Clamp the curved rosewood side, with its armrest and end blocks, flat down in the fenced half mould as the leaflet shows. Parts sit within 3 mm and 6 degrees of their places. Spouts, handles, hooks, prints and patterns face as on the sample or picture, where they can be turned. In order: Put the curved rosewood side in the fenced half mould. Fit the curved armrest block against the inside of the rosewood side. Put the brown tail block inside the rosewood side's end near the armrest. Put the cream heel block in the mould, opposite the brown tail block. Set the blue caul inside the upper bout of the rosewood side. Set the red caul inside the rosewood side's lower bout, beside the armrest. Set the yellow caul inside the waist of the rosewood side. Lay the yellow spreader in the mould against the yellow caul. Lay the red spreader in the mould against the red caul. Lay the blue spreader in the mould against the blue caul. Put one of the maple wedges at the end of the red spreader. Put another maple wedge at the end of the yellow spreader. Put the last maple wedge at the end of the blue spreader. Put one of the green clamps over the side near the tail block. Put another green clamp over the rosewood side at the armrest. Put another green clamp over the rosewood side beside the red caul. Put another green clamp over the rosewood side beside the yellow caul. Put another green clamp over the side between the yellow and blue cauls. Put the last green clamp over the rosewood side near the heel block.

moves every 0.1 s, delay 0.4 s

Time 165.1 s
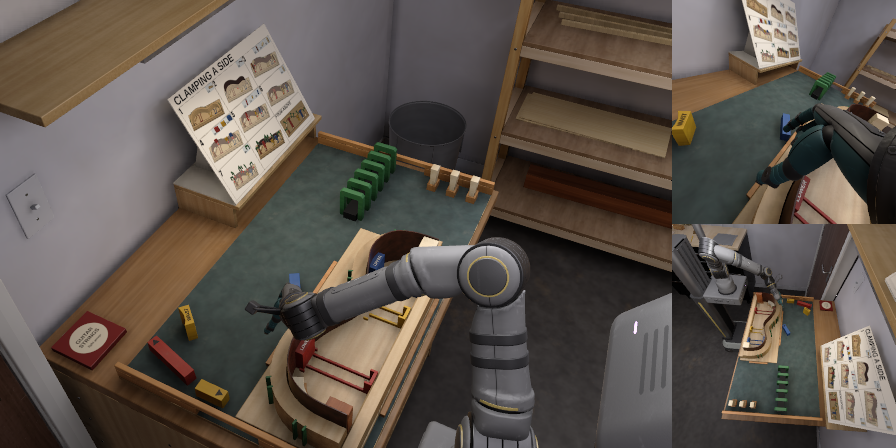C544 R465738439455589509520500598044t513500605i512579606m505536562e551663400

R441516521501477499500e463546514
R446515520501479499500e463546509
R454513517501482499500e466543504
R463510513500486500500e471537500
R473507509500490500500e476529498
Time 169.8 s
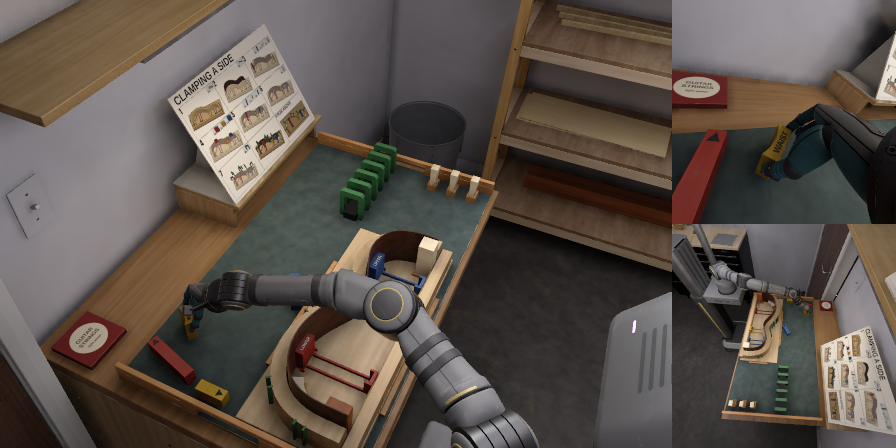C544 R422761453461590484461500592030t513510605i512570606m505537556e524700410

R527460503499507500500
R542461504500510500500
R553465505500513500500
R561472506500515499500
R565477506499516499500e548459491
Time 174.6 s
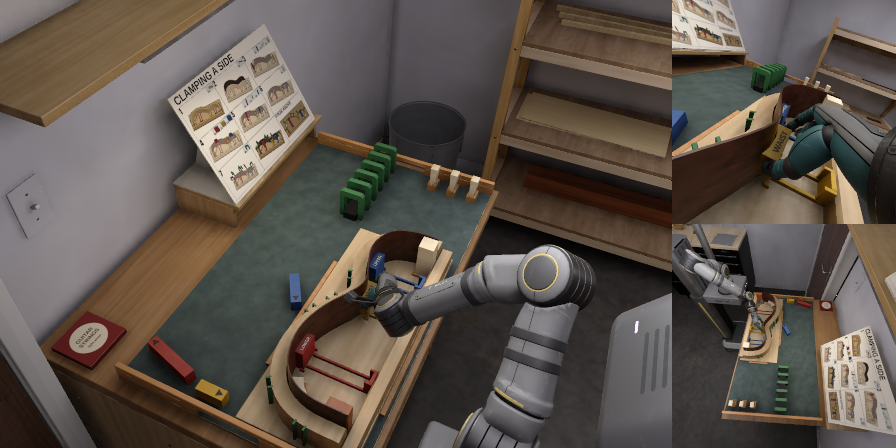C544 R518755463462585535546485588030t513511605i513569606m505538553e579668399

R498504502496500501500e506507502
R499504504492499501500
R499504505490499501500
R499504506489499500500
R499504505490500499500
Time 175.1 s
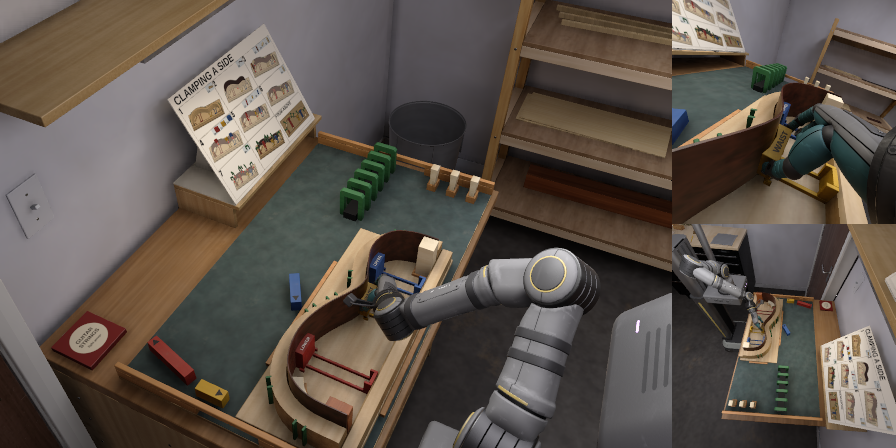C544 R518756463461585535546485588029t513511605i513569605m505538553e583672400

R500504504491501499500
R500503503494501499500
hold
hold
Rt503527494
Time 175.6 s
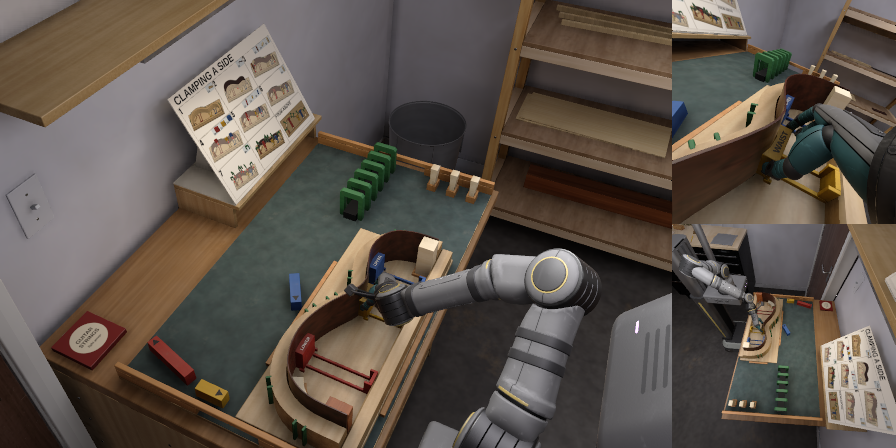C544 R518758464461589523546497589029t512511605i513569606m505538553e582671400

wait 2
R499500500t502514498i501486498
Rt499500500i500499500
R499499500t500499500i500501500
Rt500499500i500501500
Rt500499500i500502500
Rt500498500i500502500
Rt500492500i500507500m500499504
Rt500494500i500505500m500499506
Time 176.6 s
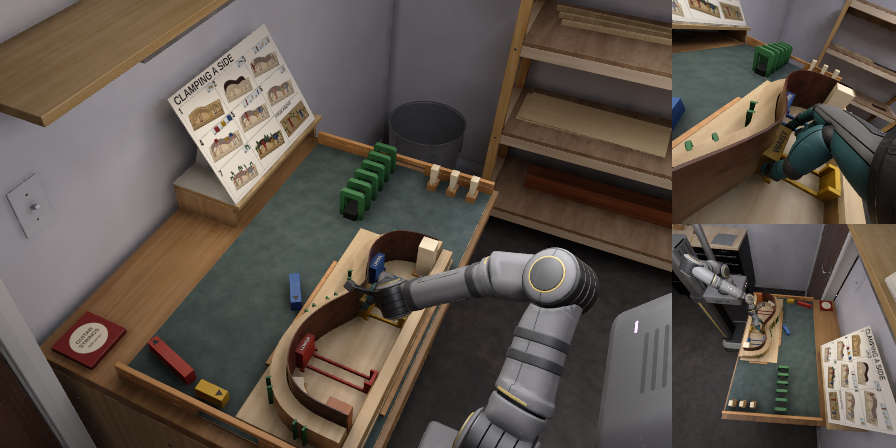C544 R518758465462590520546500589034t513508605i513572606m505538553e582671400

Rt500496500i500502500m500499506
Ri500499500m500500505
R500496500m500500504
R500491500t500501500i500499500
R500480500
R499470500i500498500m500500501
R499457500t500507500i500493500
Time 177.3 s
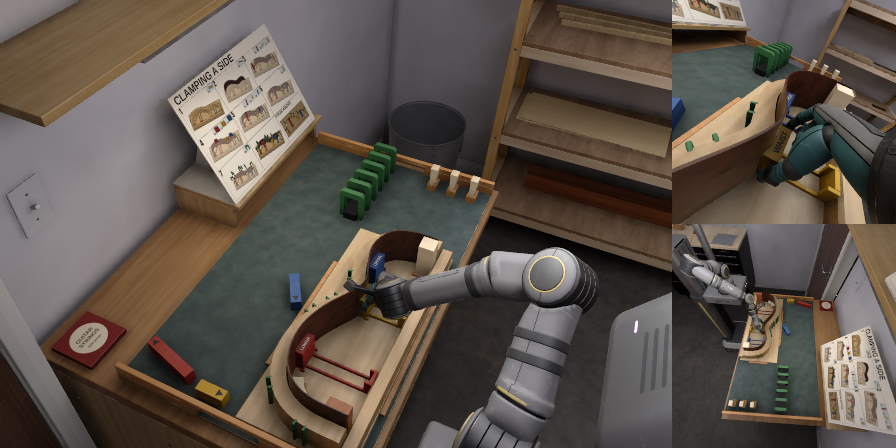C544 R518758465462590520546500589041t513502605i513576606m505536560e582671400

R498448500t500511500i500489500e497473470
R495445497499500499500t500507500i500495500e496474470
R489447494t500505500i500495500m500500499e494479474
R478457487497499497500t500499500m500501500e489484483
R467468480495499496500t500502500m500501500e484489493
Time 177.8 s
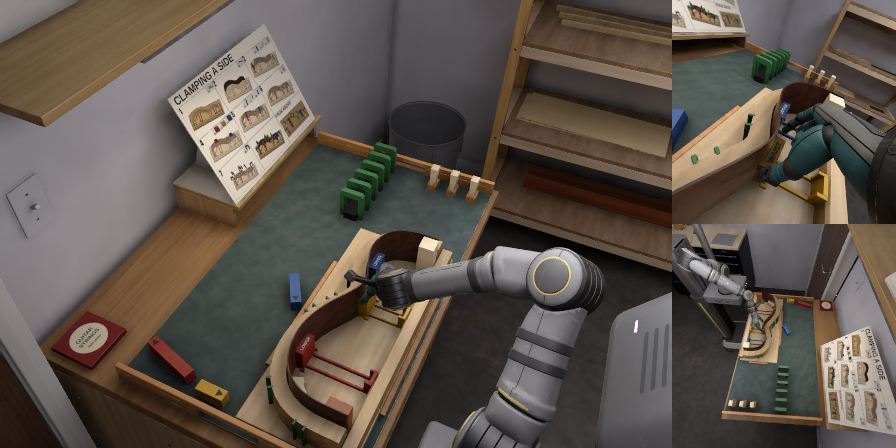C544 R518747465462590520546500589035t513506605i513572606m505536562e581662392

R455482472493499495500t500506499i500492499m500500499e477494505
R446493467492499495500t501517497i501483496m500500497e470498514
R441505464492499494500t500502500i500499500m500499500e463503521
R440513463492499494500t500496501i500506501e458508525
R441519464492499494500i499510502m500500502e455513527
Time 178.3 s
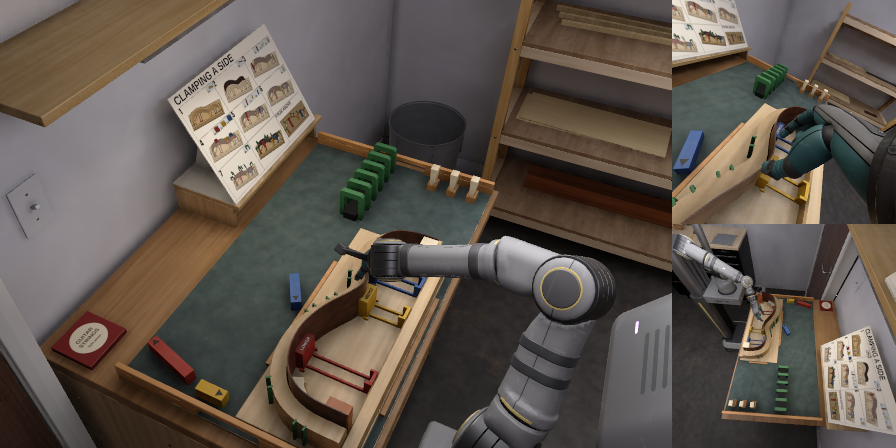C544 R511729460465592517546501589026t513512605i513565606m505537562e576656386

R442522464492498494500e452518527
R442525464492498494500e449522526
R442527464492498494500e446526523
R443528464492499494500e443529519
R443529464492499494500e442532513
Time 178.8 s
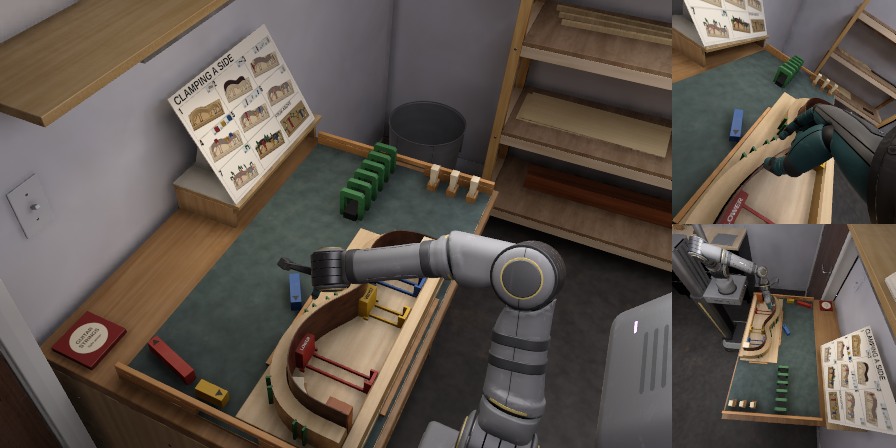C544 R488732445472596506545508589022t513515605i513563606m505536562e559659396

R443529464492499494500e440535507
R443529465492498494500e440537500
R446527466493498494500e442538494
R450526468493498495500
R457522472494499496500
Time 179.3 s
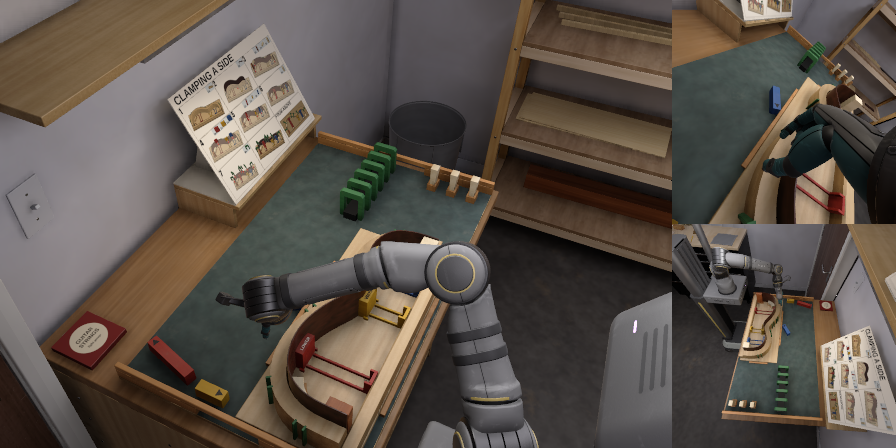C544 R465743430481598494545514588024t513514605i513564606m505537562e536671403

R465518478495499497500
R475513484497500498500
R484508490
R491504495499500499500
R496501498
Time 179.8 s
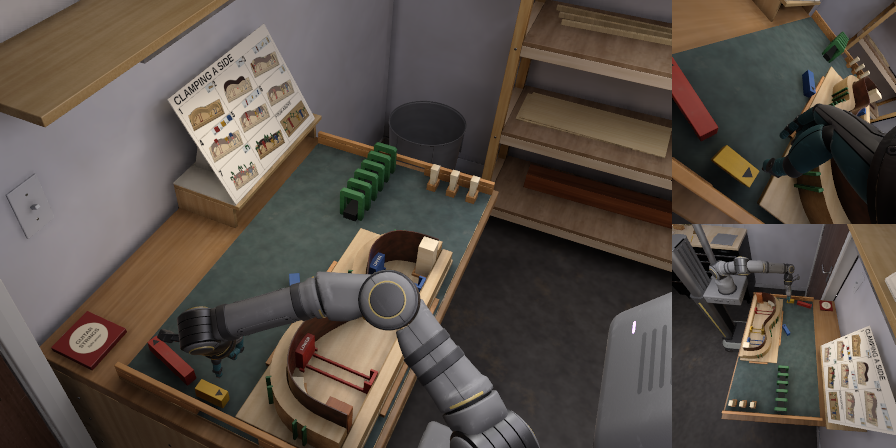C544 R444754417489598484544519587024t513514605i513564606m505537562e515686399

hold
R500500500
hold
hold
hold
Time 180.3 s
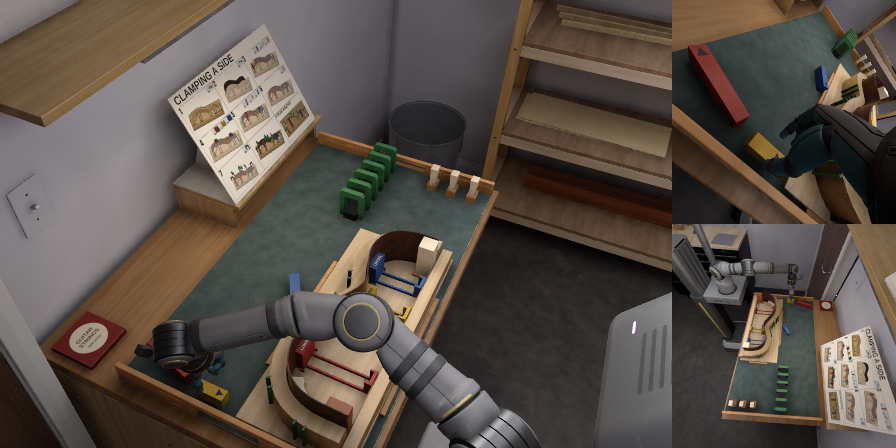C544 R438757413491598481545521587024t513514605i513564606m505537562e510689396

R501502500t500503500i500497500
R501505500
R502510500500500501500
R503515500
R503519500
R502520500
R501517499
R500512499
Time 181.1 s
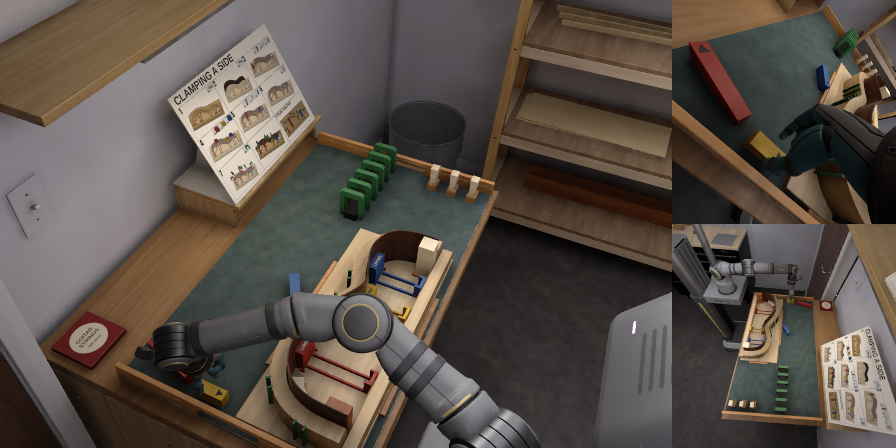C544 R438759413491598481544521587020t513517605i513562606m505537562e510690397

R500506500
Re501504502
hold
hold
R500500500
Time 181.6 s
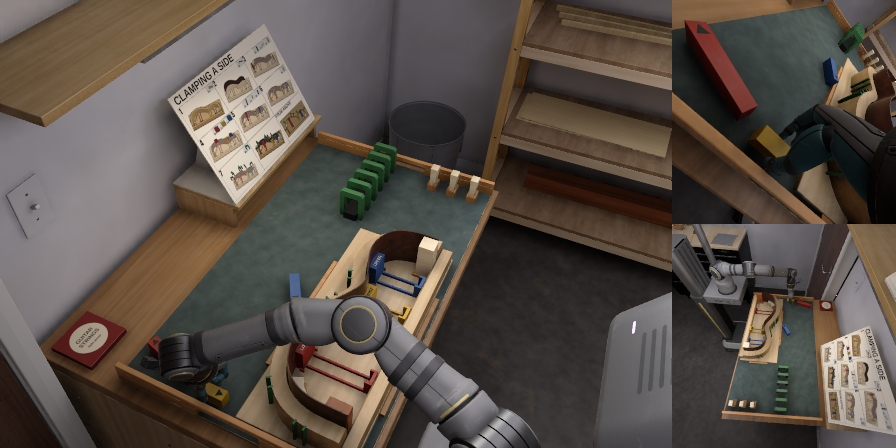C544 R439766413490598481544521587019t513517605i513562606m505537562e510692397

Rt500504500i500496500
R500500500t500506500i500494500
Ri500493500
Rt500506500i500493500
Rt500502499i500497499
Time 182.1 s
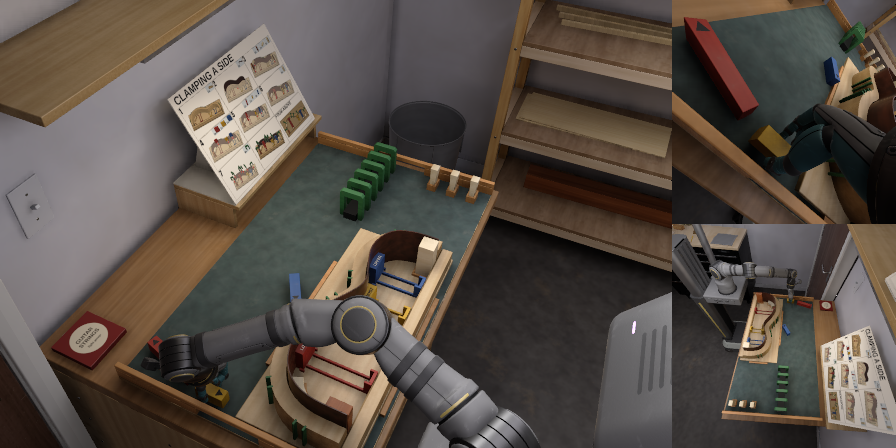C544 R439766413490598481544521587019t513517605i513562606m505537562e510693397

Rt500506498i501494498
Rt501511497i502489497m500500497
Rt501514496i502487496
hold
Rm500500497
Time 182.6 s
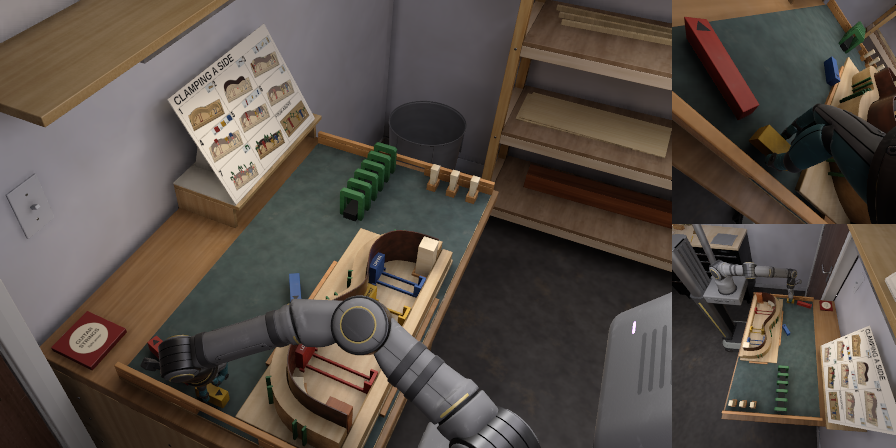C544 R439766413490598481544521587012t513521605i513556606m505537562e510693397

hold
Rm500500497
hold
Rm500500497
hold
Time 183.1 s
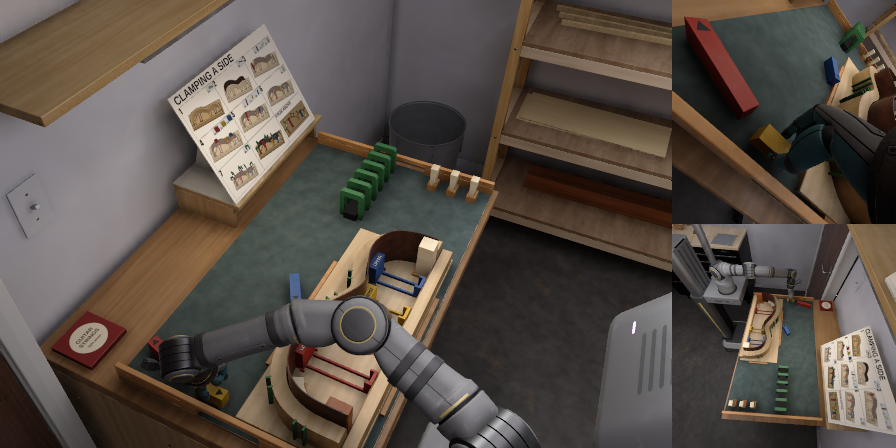C544 R439766413490598481544521587010t513523604i513555605m505537558e510693397

R500498500t501518495i503482494m500500498
R500496500t501520494i503480493m500501498
R500491500i503479492
R501485500t502520493
R501483501
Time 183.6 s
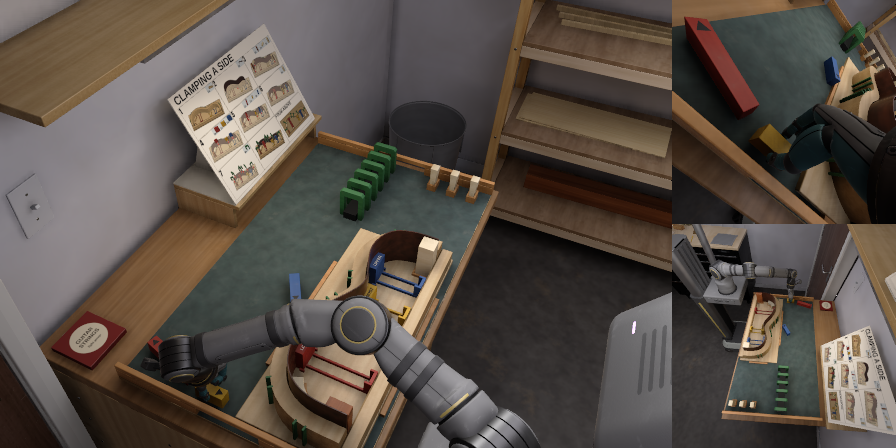C544 R439766413490598481544521587010t513523604i513555605m505537554e510693397

R501485501
R500490501
hold
R500497500
hold
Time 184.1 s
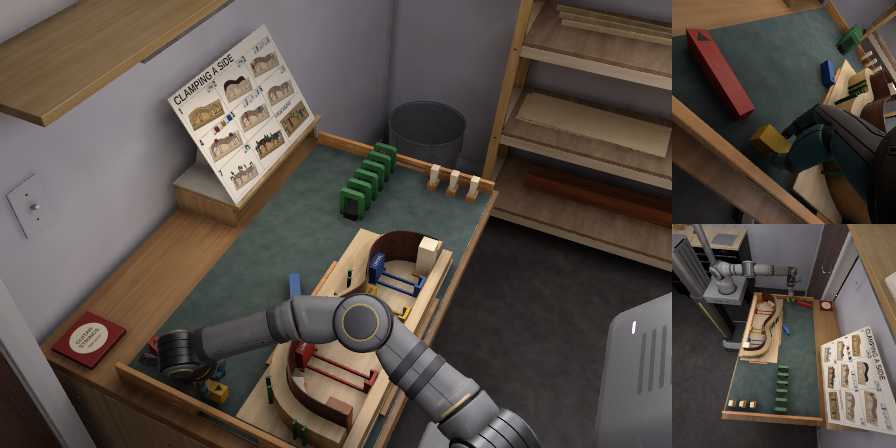C544 R439761413490598481544521587010t513524604i513555605m505538553e511690397

hold
hold
hold
Re498493495
Re496485488
Re494479481
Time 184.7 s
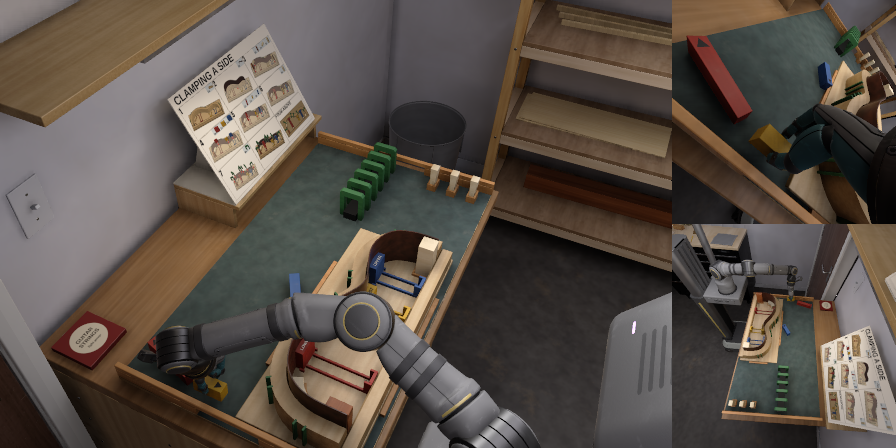C544 R439760413490598481544521587010t513524604i513555605m505538553e511690397

Re493479478
Re492480476
Re492483475
Re491485475
Re491488474
Re492490476
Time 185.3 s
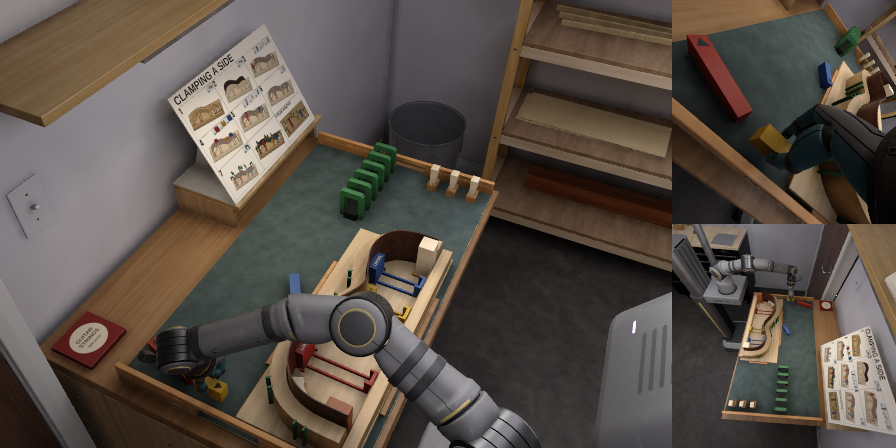C544 R439760413490598481544521587010t513524604i513555605m505538553e508683390

hold
hold
hold
hold
hold
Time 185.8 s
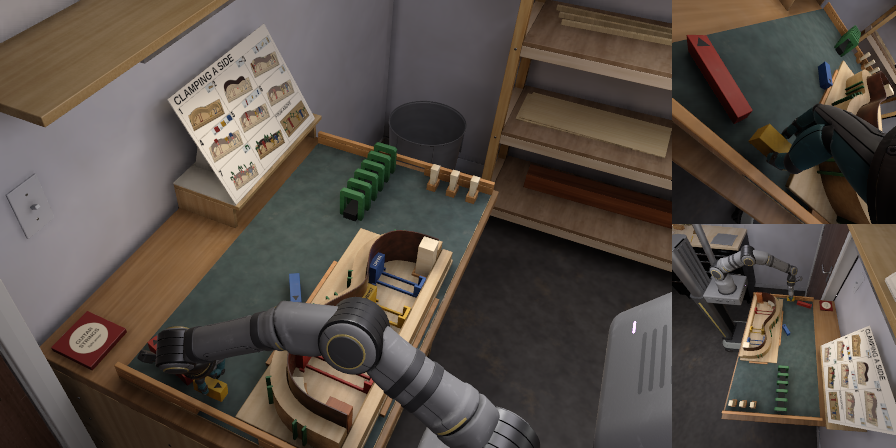C544 R439760413490598481544521587010t513524604i513555605m505538553e505678380

R500496500
R501490500
R501480501500499500500
R502470502500498500500t503519493
R505460503500495500500
R508454505500492500500
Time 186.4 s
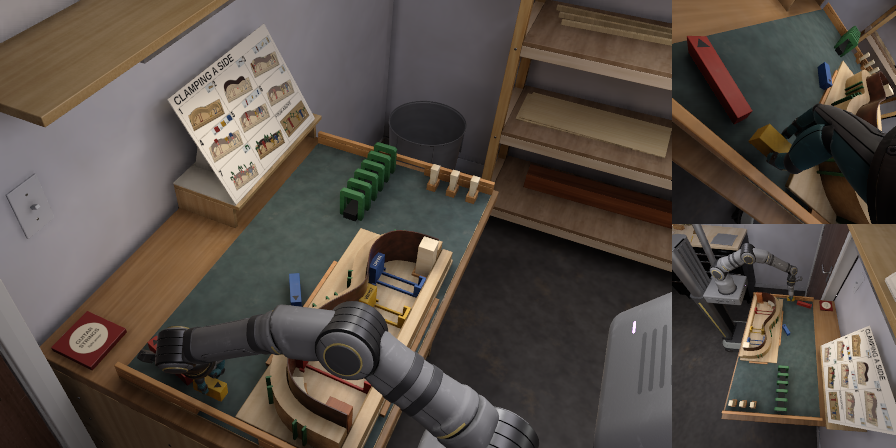C544 R439759413490598481544521587010t513524604i513555605m505538553e505678380

R514454507500486500500
R518458510500482500500
R522465512500478500500
R524473513500476500500
R525480514500475500500
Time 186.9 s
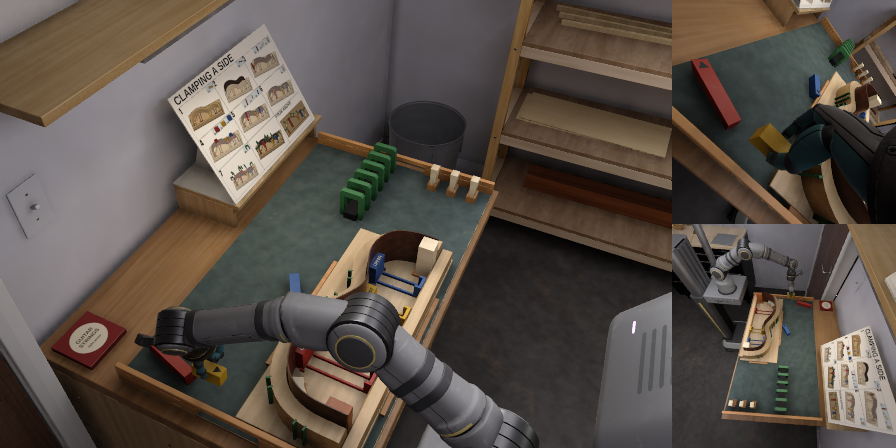C544 R441744414492598481537521591010t514524604i513555605m505538553e511669379

R525486514500475500500
R525490514500475499500
R525494514500475499500
R524496513500475500500
R524497513500475500500
